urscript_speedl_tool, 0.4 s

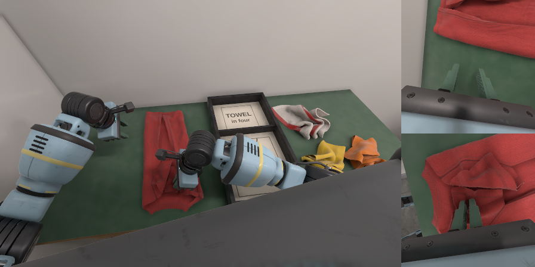R -78 580 244, -37 93 -5, -12 1 99, 7. L -274 514 415, 8 92 39, 15 38 -91, 36. Base. Head -15 52. Camera 1398, 0 79 61, 100 0 0

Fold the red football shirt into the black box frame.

speedl(in_tool([0.001, 0.000, -0.002, -0.01, 0.01, 0.00]), a=5) # right
rq_move(246) # right
speedl(in_tool([0.000, 0.000, 0.000, 0.00, 0.00, 0.00]), a=5) # left
rq_move(172) # left
set_base([0.000, 0.000, 0.000])
set_head([0.00, 0.00])
